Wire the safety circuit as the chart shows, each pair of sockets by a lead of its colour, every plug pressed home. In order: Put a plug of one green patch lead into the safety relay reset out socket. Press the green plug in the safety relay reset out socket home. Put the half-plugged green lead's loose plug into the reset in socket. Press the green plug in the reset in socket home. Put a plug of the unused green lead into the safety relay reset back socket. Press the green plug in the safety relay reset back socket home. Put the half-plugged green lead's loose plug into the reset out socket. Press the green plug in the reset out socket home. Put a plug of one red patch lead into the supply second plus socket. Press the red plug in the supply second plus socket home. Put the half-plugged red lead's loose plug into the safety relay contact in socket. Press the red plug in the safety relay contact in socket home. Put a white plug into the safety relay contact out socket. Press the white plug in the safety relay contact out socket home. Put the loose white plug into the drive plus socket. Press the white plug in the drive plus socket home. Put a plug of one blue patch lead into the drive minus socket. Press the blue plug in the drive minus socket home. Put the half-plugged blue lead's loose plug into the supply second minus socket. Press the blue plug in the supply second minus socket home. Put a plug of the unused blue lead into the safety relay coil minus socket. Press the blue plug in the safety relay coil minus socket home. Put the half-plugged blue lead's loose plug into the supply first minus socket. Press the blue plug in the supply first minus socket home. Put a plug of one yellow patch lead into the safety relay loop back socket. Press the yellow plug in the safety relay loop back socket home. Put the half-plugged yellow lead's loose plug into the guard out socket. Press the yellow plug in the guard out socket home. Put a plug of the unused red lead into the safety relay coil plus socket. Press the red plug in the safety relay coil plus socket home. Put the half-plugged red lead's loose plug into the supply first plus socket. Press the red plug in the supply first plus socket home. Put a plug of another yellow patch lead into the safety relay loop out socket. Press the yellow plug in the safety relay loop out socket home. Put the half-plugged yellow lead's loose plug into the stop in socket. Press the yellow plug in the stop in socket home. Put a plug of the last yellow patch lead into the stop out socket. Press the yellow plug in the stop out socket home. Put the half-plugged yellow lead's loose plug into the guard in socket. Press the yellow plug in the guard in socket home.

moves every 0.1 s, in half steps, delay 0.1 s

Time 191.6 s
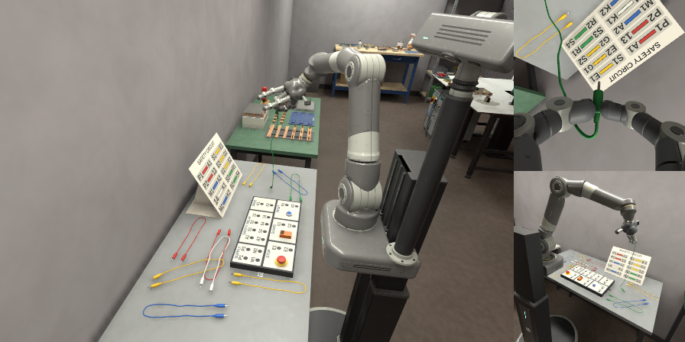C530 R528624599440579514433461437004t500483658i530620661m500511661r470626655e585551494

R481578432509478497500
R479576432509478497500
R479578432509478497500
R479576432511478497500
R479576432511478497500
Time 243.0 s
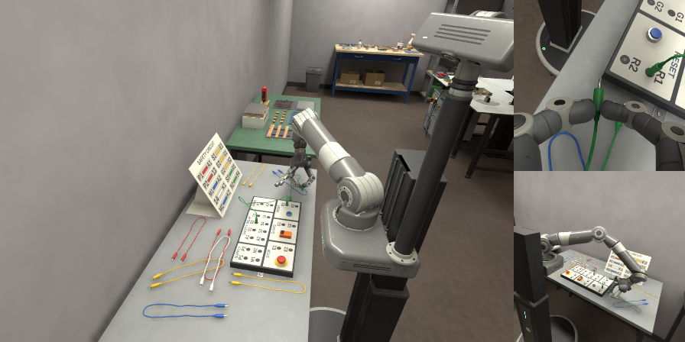C530 R565720587503579438403487478004t500484658i530626655m500511661r470626655e555617548

R498392518534482505500e477382429
R496392520534484505500
R493392521533484509500
R494394523531484508500
R496398526530484510500
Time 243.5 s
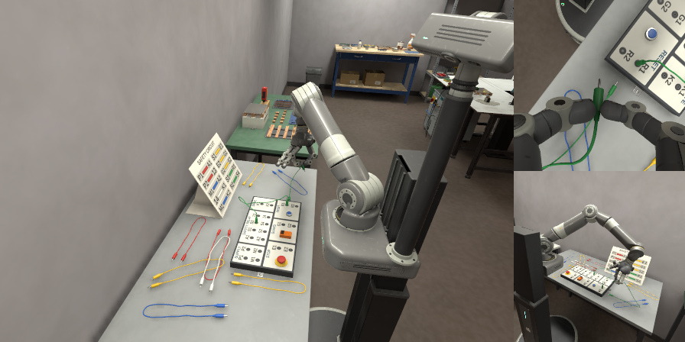C530 R564690593504595468409490459004t500484658i530626655m500511661r470626655e549585528

R495398528530482512500
R497396528530482512500
R497396528529484514500e539440441
R495398528528484516500e546444444
R497398527528482516500
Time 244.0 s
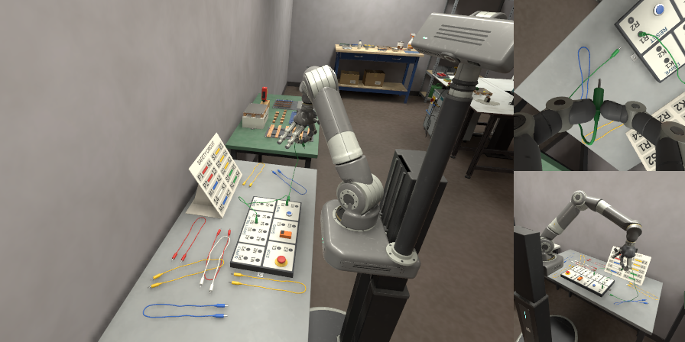C530 R563661602495600497418494443004t500484658i530626655m500511661r470626655e556566511

R497398527528482518500
R496398526528482518500
R499398523527482520500
R500396519527482522500
R501396517524482523500
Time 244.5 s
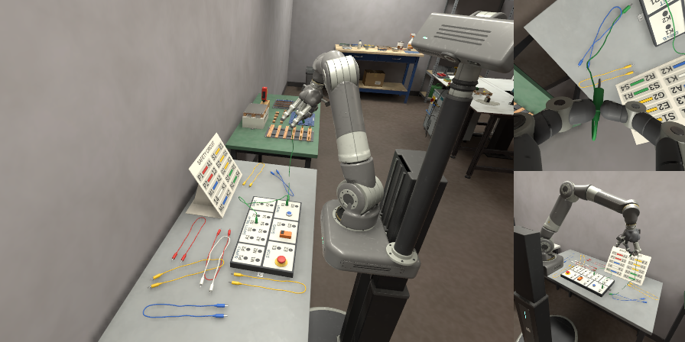C530 R562632609476595521431498428004t500484658i530626655m500511661r470626655e568555498

R501396515524482523500
R501398511524482523500
R498398506521482524500
R488404504521482526500
R475414506518480523500
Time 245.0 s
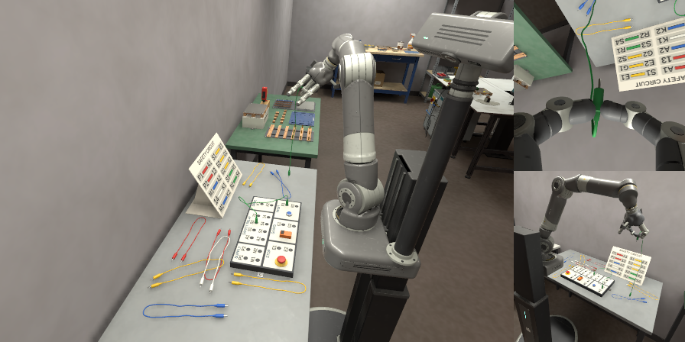C530 R561603613451580534444502417004t500484658i530626655m500511661r470626655e578551492

R466422506509472516500
R464430507504466508500
R463448509499464502500
R464464507500462500500
R466480508500462500500
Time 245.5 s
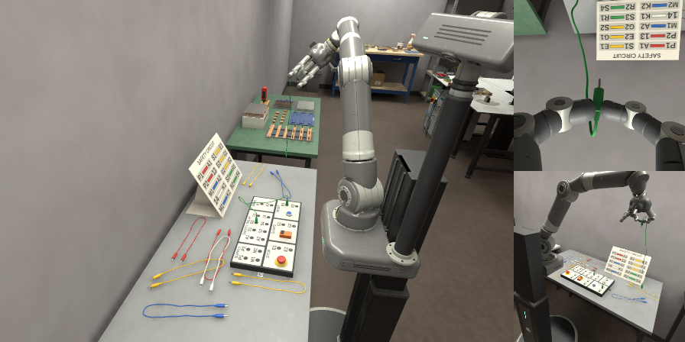C530 R551584614436574522471503404004t500484658i530626655m500511661r470626655e580555502

R466498508499464502500
R466522508499464502500
R464538507497464501500
R464554507497464501500
R466568508499464502500
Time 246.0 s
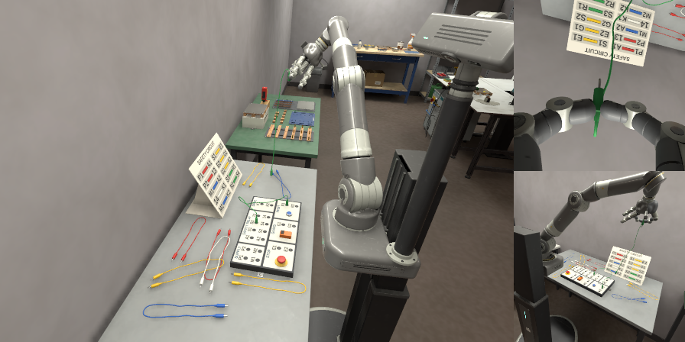C530 R540589615433574495509502400004t500484658i530626655m500511661r470626655e582570525

R465578505499464502500
R466584501500464500500
R475590487500464500500
R487592470499464502500
R492588455500464500500
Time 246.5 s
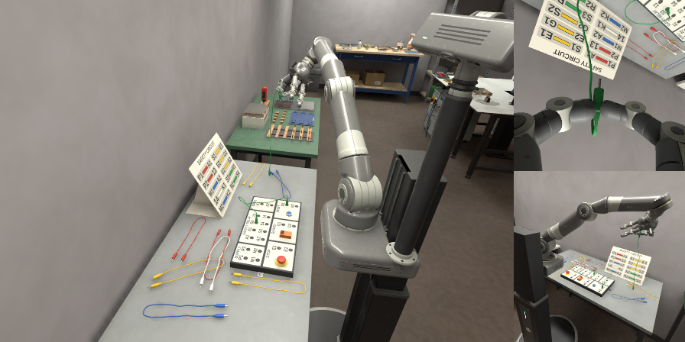C530 R533611614437573474540503409004t500484658i530626655m500511661r470626655e580580534

R491584446500464500500
R487582443500464500500
R488580441501464498500
R487576437501464498500
R486574434499464497500
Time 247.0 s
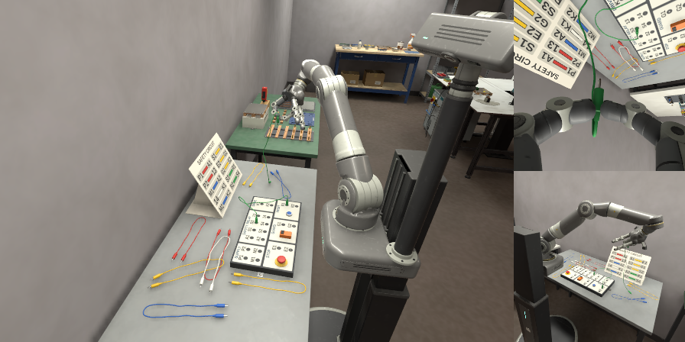C530 R530634598449573454569503428004t500484658i530626655m500511661r470626655e571578531

R486574434499464497500
R484574434501464498500
R485570432501464498500
R486568428501462498500
R486568428501462498500
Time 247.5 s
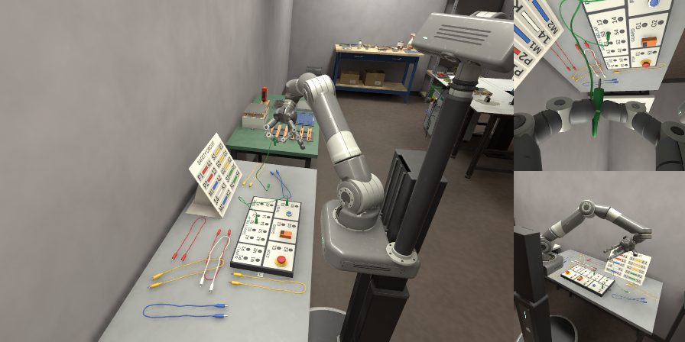C530 R527657576470573438592503460004t500484658i530626655m500511661r470626655e556578525

R484570429501464498500e454502474
R484570429501464498500
R484568427501464498500
R484568429501464498500
R484570429500464500500
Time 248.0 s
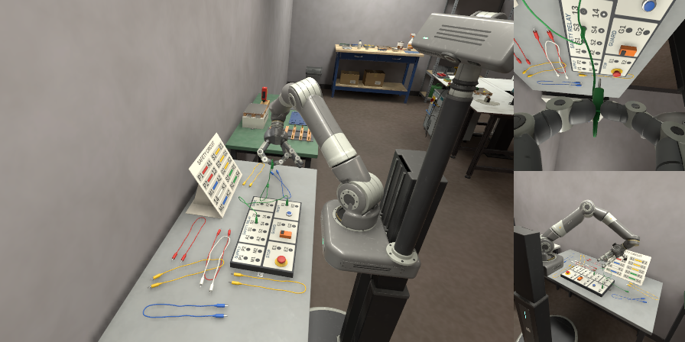C530 R523675558492573432600503490004t500484658i530626655m500511661r470626655e545579519

R486572430502464501500
R485574432503464499500
R486576434501464498500
R485578438500464500500
R487582445502464501500
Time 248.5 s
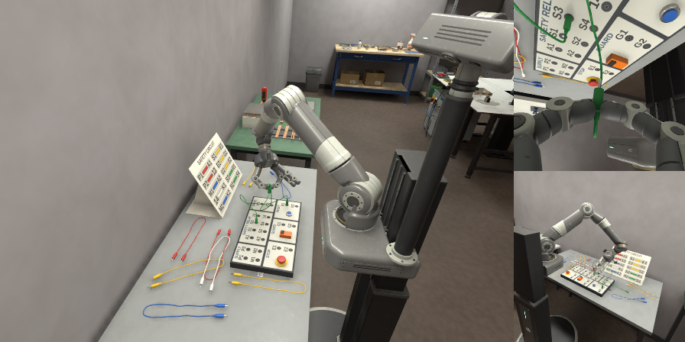C530 R520696539515573433597503525004t500484658i530626655m500511661r470626655e530584511

R489586450503464499500
R489586463503464499500
R492582478502466501500
R497566491502476501500
R499548496502488501500
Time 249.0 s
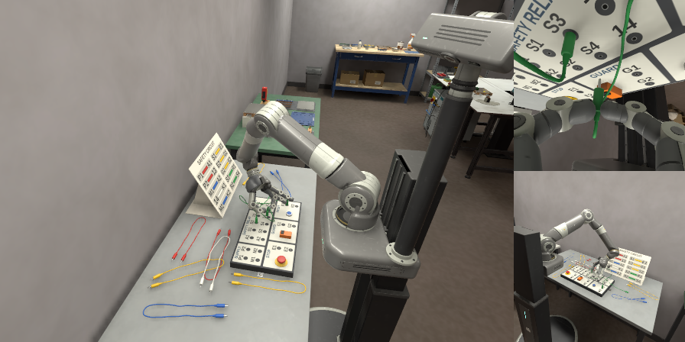C530 R518719529537573442583503556004t500484658i530626655m500511661r470626655e516596505

R500526500
hold
hold
hold
R501498498500500500500
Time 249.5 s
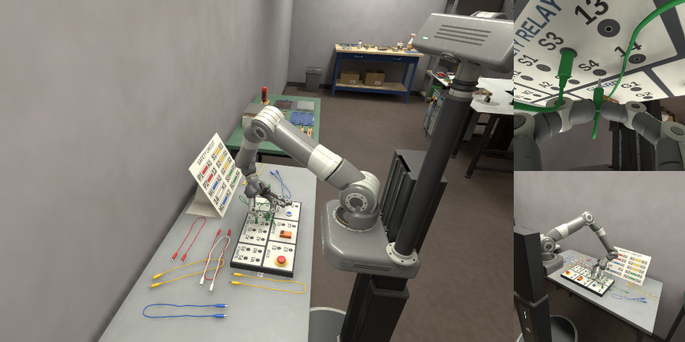C530 R518724529538573444581503559004t500484658i530626655m500511661r470626655e513601504

hold
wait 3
R498504499498500499500
R498508499497498497500
R500510500
R500510500498500499500
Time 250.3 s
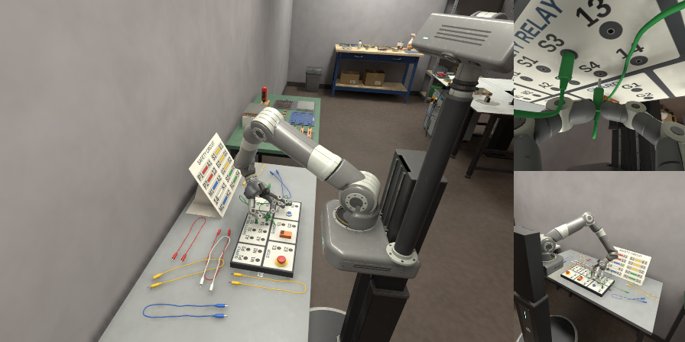C530 R518725529540572443580502559004t500484658i530626655m500511661r470626655e513602505

R501512498
R500512500
R500510500
R500508500
hold
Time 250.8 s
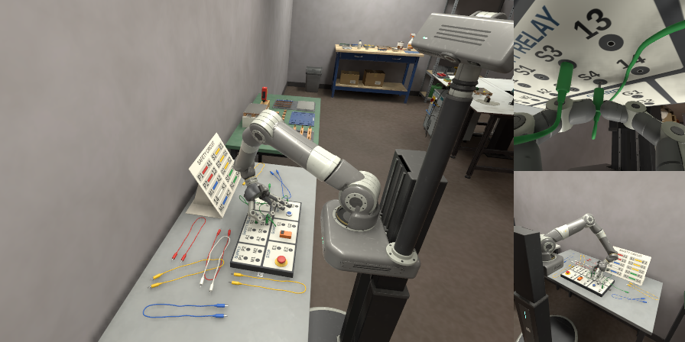C530 R518728528540571442581503559004t500484658i530626655m500511661r470626655e512605506

hold
hold
R500504500
R500508500
hold
hold
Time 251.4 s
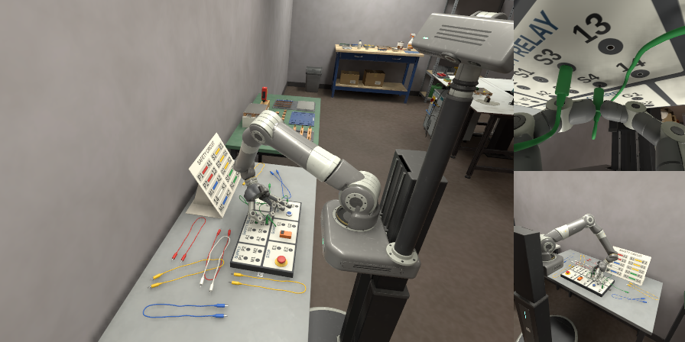C530 R518729529540571442581503559004t500484658i530626655m500511661r470626655e512605506

hold
Rt500505497m500490494
Rt500500501m500499500
Rt500498500m500501500
Rt500497500m500503500
Rt500496500m500505500
Rt500495500i500499501m500508500
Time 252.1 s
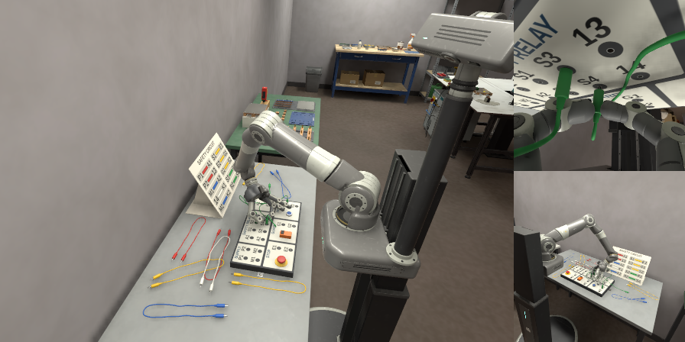C530 R518729529540571442581503559007t500482658i530626655m500512661r470626655e512606506

Rt500497500r500499501
Ri500498502m500503499
Rt500500499i500498502
Ri500498503r500499501
R501498498507500504500
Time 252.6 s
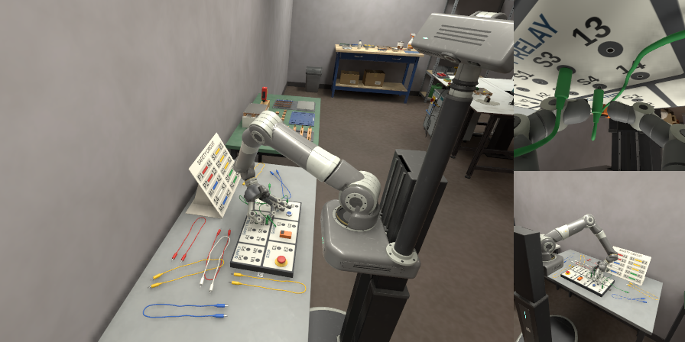C530 R518729529540572443581502559017t500478658i530626656m500519660r470626656e512606506

R501494496517500512500t500500501
R502490494523498518500t500500501
R503490497527498520500i500501499
R503490499528498518500
R503490497528498518500i500502498
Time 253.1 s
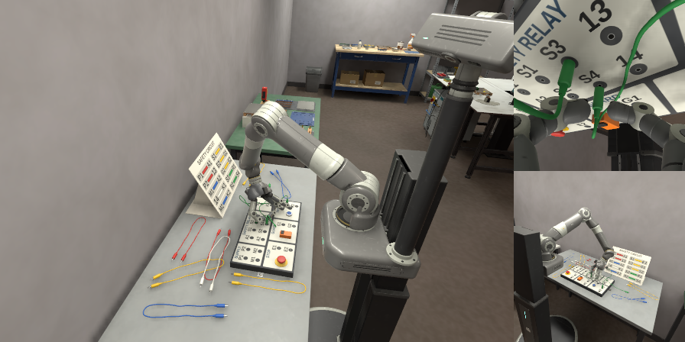C530 R518728528529586458580502560017t500478658i530623659m500519660r470625657e514594497

R504492495528498518500
R503492497528498518500
R501492496527498520500i500503497
R503492497527498520500
R505494497521500513500
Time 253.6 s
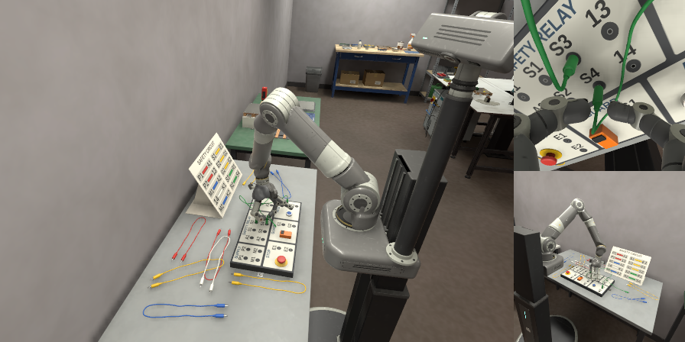C530 R518726528513598482578501562017t500478658i530622659m500519660r470625657e520579485

hold
hold
hold
hold
hold
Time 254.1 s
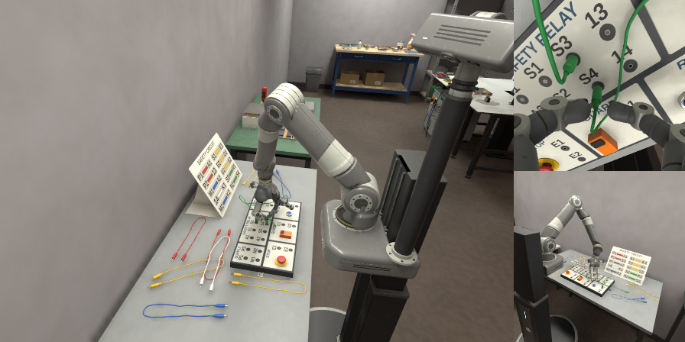C530 R519725528509599489578500562017t500478658i530622659m500519660r470625657e523575482

hold
R499502502
hold
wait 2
Rt500505500i500503498m500495500
hold
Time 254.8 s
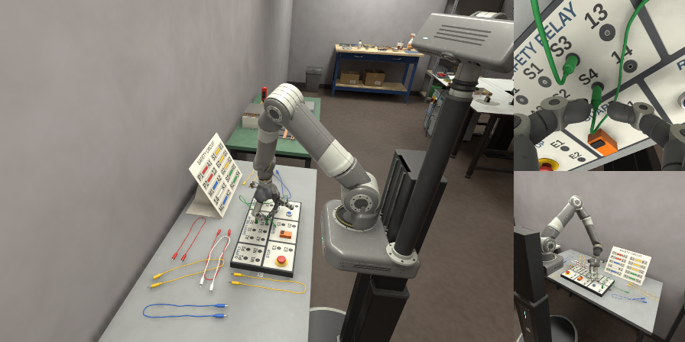C530 R519726528509599489578500562017t500478658i530622659m500519660r470625657e523575482

Rt500505500m500495500
Rt500504500m500495500
Rt500504500m500495500
Rt500504500m500495500
Rt500504500m500495500
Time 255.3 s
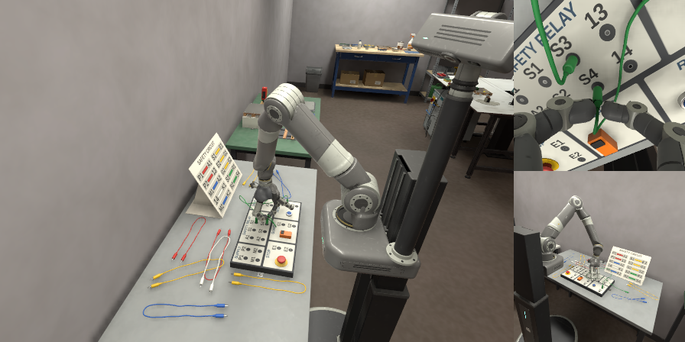C530 R519726528509599489578500562004t500484658i530624657m500511660r470625657e523575482

Rt500500499m500499499
Rt500503498i500498502m500494497r500498501
Ri500496504r500497502
R500504500t500504498i500495504r500497502
R500510500502500501500r500496503
R500518500m500494497
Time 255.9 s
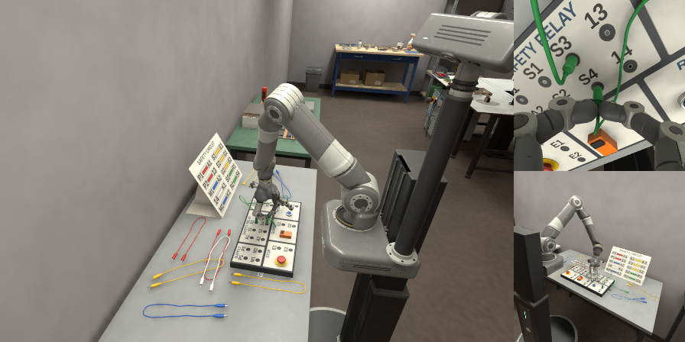C530 R519726528509599489578500562000t500486658i530620661m500509660r470621659e523575482

R500524500t500504498i500498501m500493497r500497503
R500526500i500498502r500497503
R502526501t500505498i500498502m500491496
R503528499
R503528499t500506499i500497502m500490497r500498502
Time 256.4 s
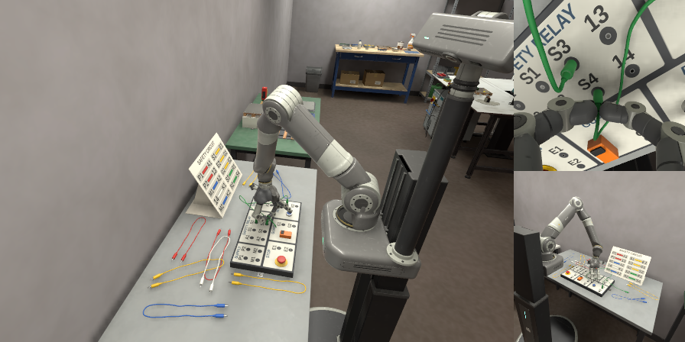C530 R518728528508599490578500562002t500485656i530618663m500510658r470617663e522576483

hold
Rt500507500i500498502m500488497r500499501
Rt500508500i500499501m500487497r500502498
R500518500t500506500m500489498
R500506500500500500500t500500502i500504497m500498501r500505496
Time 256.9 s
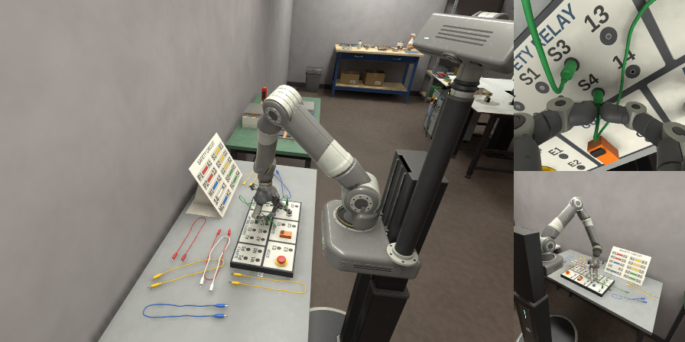C530 R518729528508599490578500562002t500485655i530614665m500510657r470616665e522577484

R500502500t500494502i500509493m500508502r500504497
Rt500491502i500510492m500511502r500505496
R498486499t500490502m500513502r500505496
R498450499502500501500t500494501m500506501r500505495
R504430514507506504500t500498501r500505496
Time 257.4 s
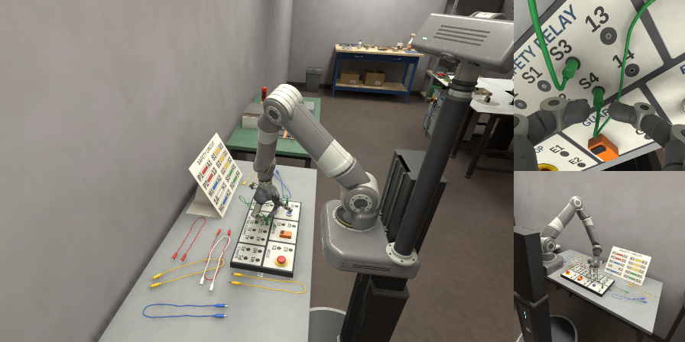C530 R518726528508599490578500562021t500477657i530624658m500521660r470621661e523576483

R507432542516514508500r500505496
R509446568524520510500
R508464583526522511500r500503497
R509478592526522511500
R508486596528522510500
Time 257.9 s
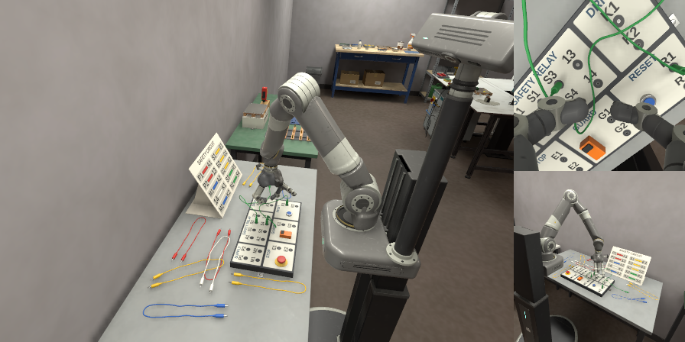C530 R520711544499600508587497549023t500476658i530624657m500522660r470625657e533565477

R508492596529522508500
R509498594530522506500
R510506596530522504500
R509510598530522504500
R506516595530520504500
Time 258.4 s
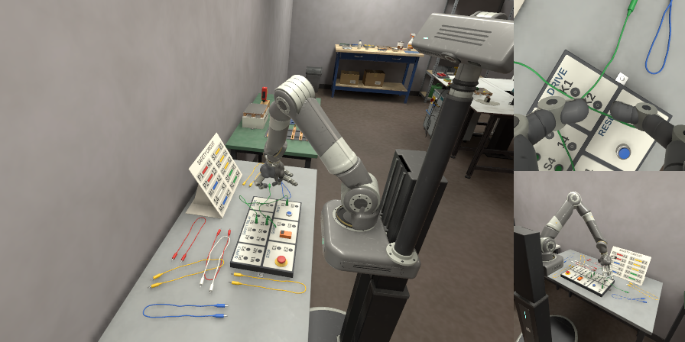C530 R522710572497594535596493527023t500476658i530624657m500522660r470625657e531569483

R506522595531520502500
R507530593532522500500
R505538590532520498500
R504548582530518498500
R502560568528518497500
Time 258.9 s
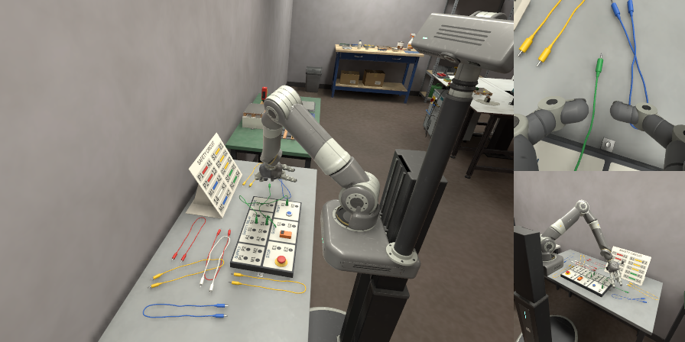C530 R525717599506580560599488505023t500476658i530624657m500522660r470625657e524581497

R499562546524516498500
R497556522520512498500
R499538508513508498500e466554499
R500518500e479530493
Re494508498
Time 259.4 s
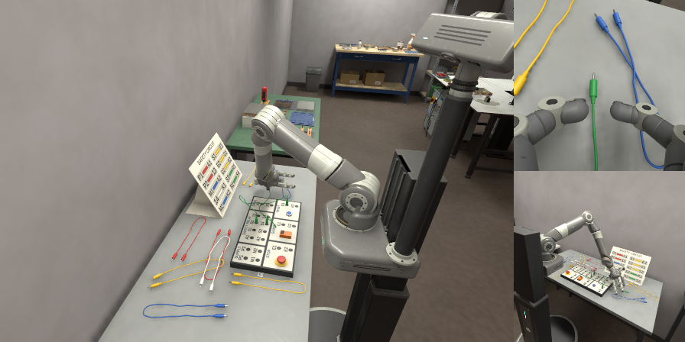C530 R525730608516569571599486491023t500476658i530624657m500522660r470625657e514600504

hold
R500502500
hold
hold
R498500499
hold
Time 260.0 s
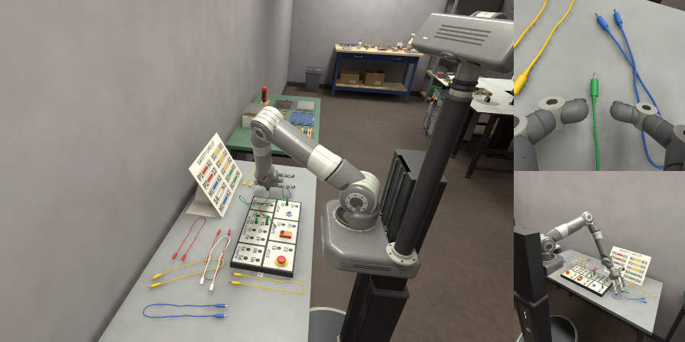C530 R525730608516569571599486491023t500476658i530624657m500522660r470625657e513601504

hold
hold
R504518514
R505534529501498498500
R504536531
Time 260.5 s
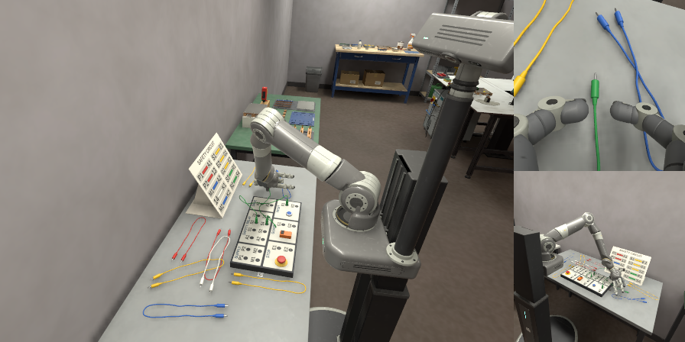C530 R525733610516568571599486492023t500476658i530624657m500522660r470625657e513602505

R502528524500498500500
R502522518499496502500
R504520514
R501514509500498500500
R497508501
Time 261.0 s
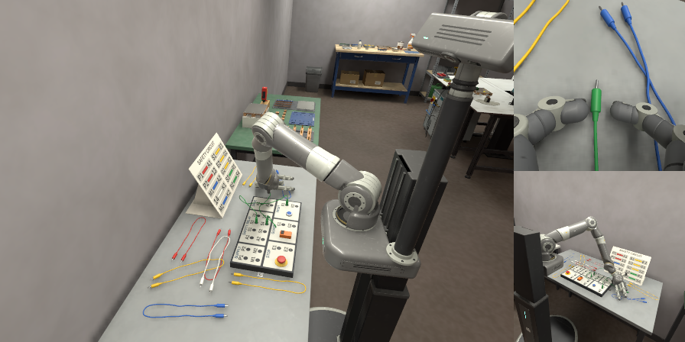C530 R526740616514569571599486494022t500476658i530624657m500522660r470625657e514610513

hold
hold
Rt500503500m500496500
Rt500504501m500495500
R501504498m500495500
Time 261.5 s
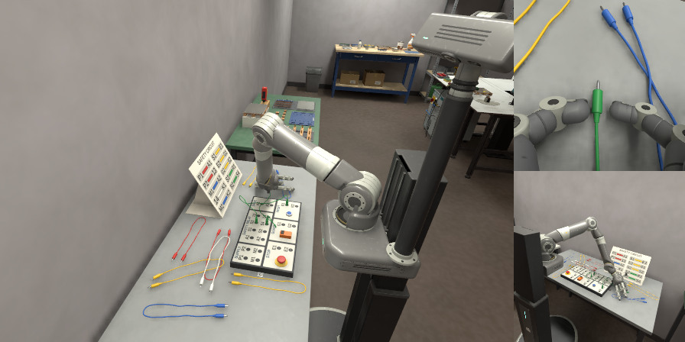C530 R526741616514568572599486494019t500478657i530624657m500520660r470625657e514610514

Rt500503501m500495500
Rt500503500m500495500
Rt500503500m500495500
Rt500503500m500495500
Rt500503500m500495500
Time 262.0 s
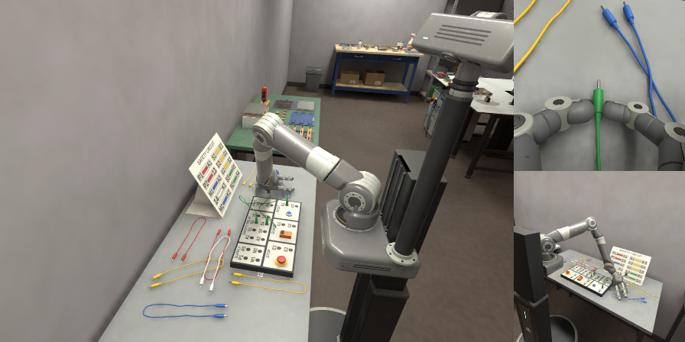C530 R526741616514568572599486494006t500483658i530624657m500513660r470625657e514610514

Rt500499500m500499499
Rt500507495i500498501m500486491r500496503
Rt500516490i500495504m500474481r500493506
Rt500522485i500492507m500466472r500493506
Ri500493506r500492506
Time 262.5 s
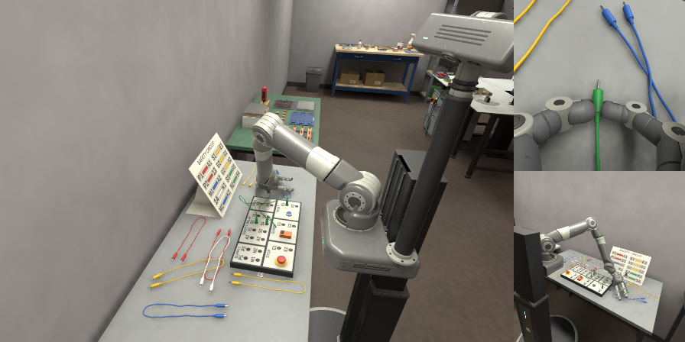C530 R526741616514568572599486494005t500483658i530616664m500511660r470621660e514610514

R500498500t500524484i500494504m500465471r500492506
R498490499i500495504r500492506
R498474499i500495503r500492506
R500462500t500523483i500494504m500464470r500492505
R502456501t500520485i500494504m500467474r500492505
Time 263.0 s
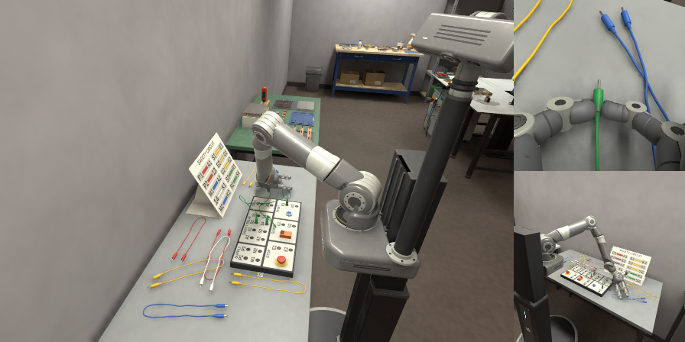C530 R526737616514568571599485494004t500484658i530608670m500512661r470612667e514608512

R500460500t500517488i500492505m500472479r500492505
R498476499t500514491m500476484r500492505
R500492500t500511493i500498501m500481488r500492504
Ri500501499r500491504
hold
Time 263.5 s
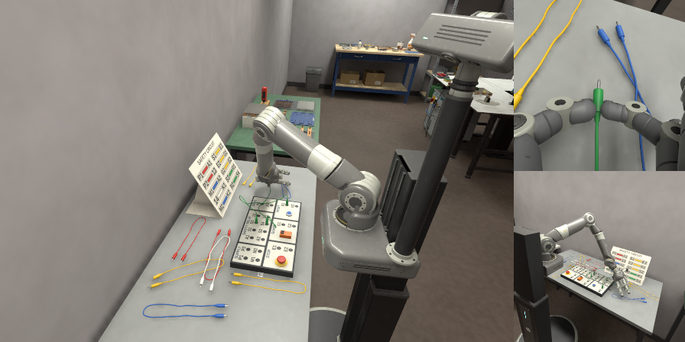C530 R526730616514569571599486494004t500484658i530601674m500511661r470598675e515603509

hold
Ri500499500r500498501
hold
R503498499i500498501
Ri500497501
hold
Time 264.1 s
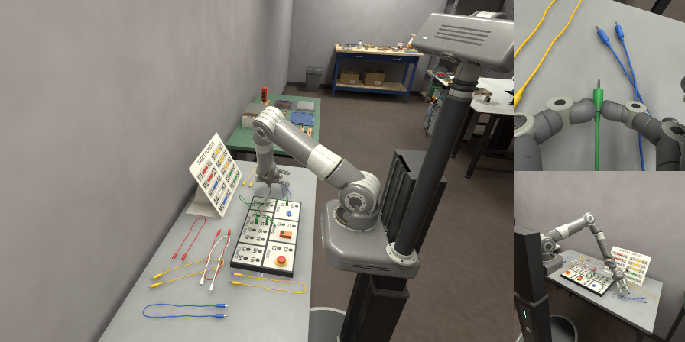C530 R526730616514568571599486494004t500484658i530600674m500511661r470594677e515602509

Ri500497501r500501500
Ri500497501
Ri500516491r500515492
Ri500522487r500522487
Ri500521486r500521486
Ri500516487r500519485
